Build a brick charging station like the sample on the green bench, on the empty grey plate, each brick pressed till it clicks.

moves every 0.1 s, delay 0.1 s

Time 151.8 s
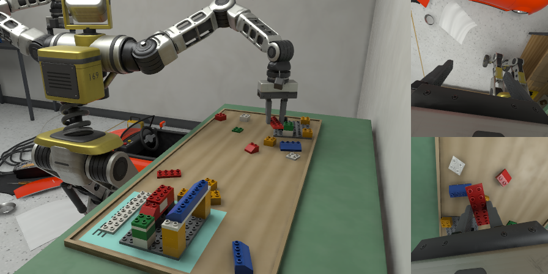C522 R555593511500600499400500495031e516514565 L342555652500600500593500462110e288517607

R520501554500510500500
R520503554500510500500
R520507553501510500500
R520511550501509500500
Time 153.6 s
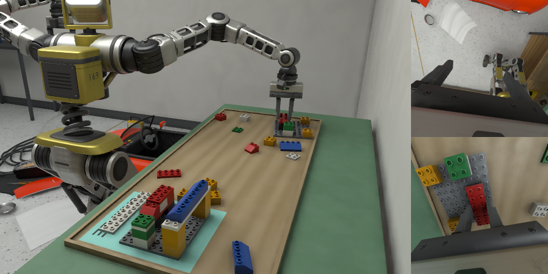C522 R571605551500600501402500520031e511527584 L342555652500600500593500462110e288517607

R500510500
R500516500
R500518500
hold
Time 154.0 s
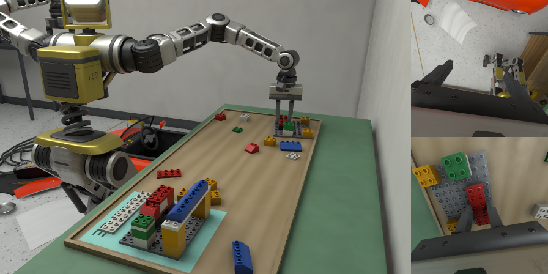C522 R571606551501600500402501520031e512528584 L341555652500600500593500462110e288517607

R500509500
R500503500
R500502500e500496498
hold
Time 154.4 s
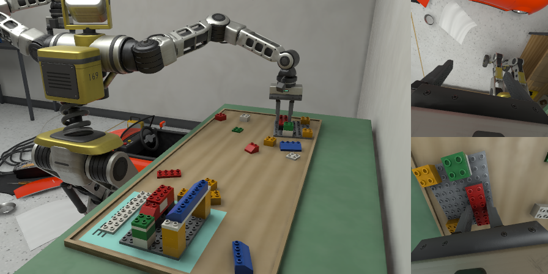C522 R571606551500600501402500520031e511528584 L342555652500600500593500462110e288517607

hold
R500501500500500501513
hold
R500501500
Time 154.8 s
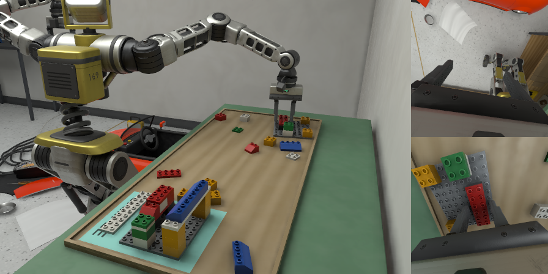C522 R571607551500600501402500520044e512527584 L342555652500600500593500462110e288517607

hold
R499498499
R497485495500499500500
R494472489500497500500
R484473475500492500500
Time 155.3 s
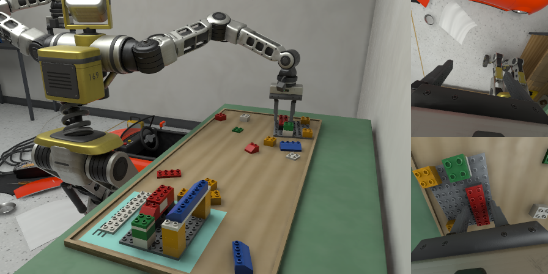C522 R570605550500600501402499520044e511526584 L342555652500600500593500462110e288517607

R476482461500488500500
R472490453500486500500
R471493451500485500500
R470496452500485500500
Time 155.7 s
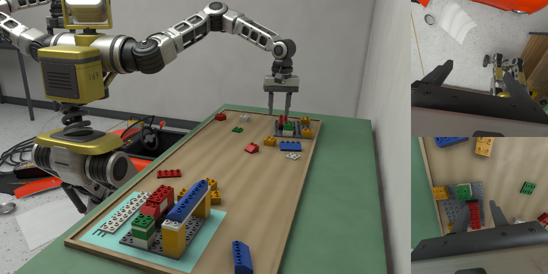C522 R561596536500600501400500505044e510517580 L342555652500600500593500462110e288517607

R470497452499485500500
R470498452499484500500e505484473
R471499452499484500500
R471500452500485500500
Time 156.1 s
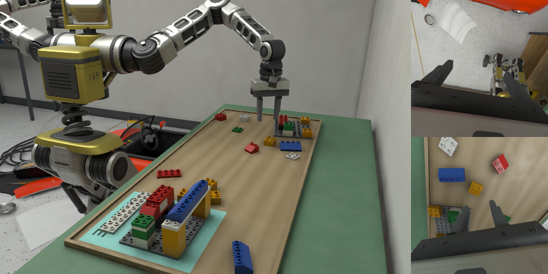C522 R547594513500600501402500479044e513509567 L342555652500600500593500462110e288517607

R471500452500485500500
R471501452500485500500
R470502452499485500500
R470503452499485501500
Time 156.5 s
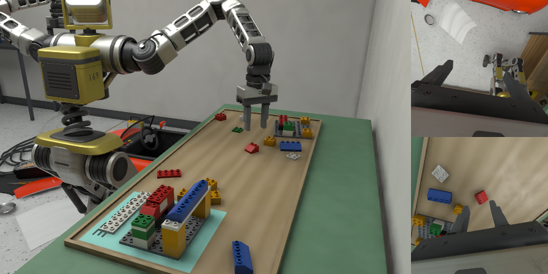C522 R536594495500600501408501461044e515506555 L342555652500600500593500462110e288517607

R471503452499485501500
R471503452499485500500
R471505452500485500500e506512460
R471506452500485500500e512527463
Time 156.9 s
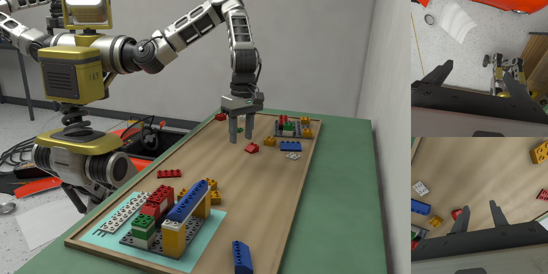C522 R521596472500600500420500440044e518509534 L342555652500600500593500462110e288517607

R471507453500484500500e516541466
R471508453499484500500e514549464
R472511454499485500500e509555462
R476514459499487500500e503554464
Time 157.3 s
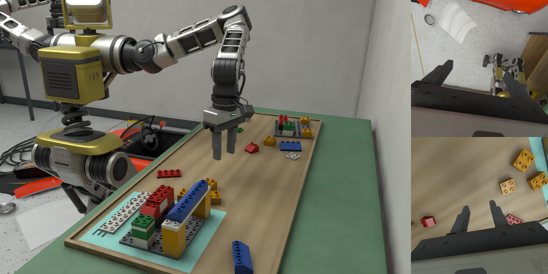C522 R510598455500600501433500426044e523523522 L342555652500600500593500462110e288517607

R481516468500490500500
R489513482500494499500
R495508493
R499502499499500500500
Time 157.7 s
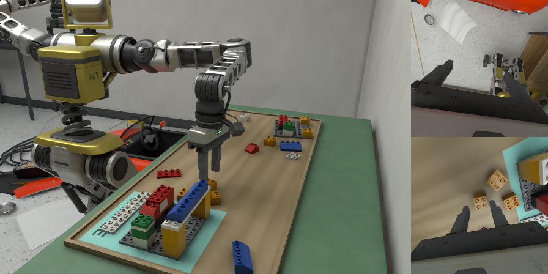C522 R502604441500600501445501416044e523542510 L342555652500600500593500462110e288517607

hold
hold
hold
R500509500
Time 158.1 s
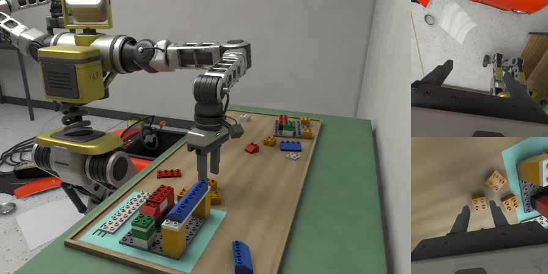C522 R502605441500600500445500416044e523542510 L342555652500600500593500462110e288517607

R500516500
R500516501
R500510500
R500505500
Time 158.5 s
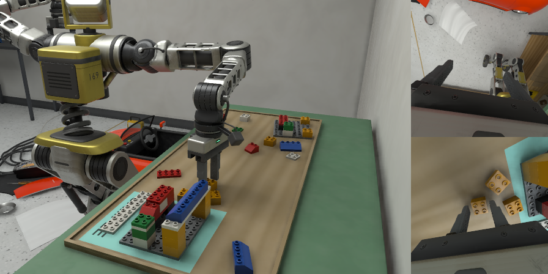C522 R502610441500600500445500416044e522543509 L342555652500600500593500462110e288517607

R500503500
hold
hold
R500500500500501500460
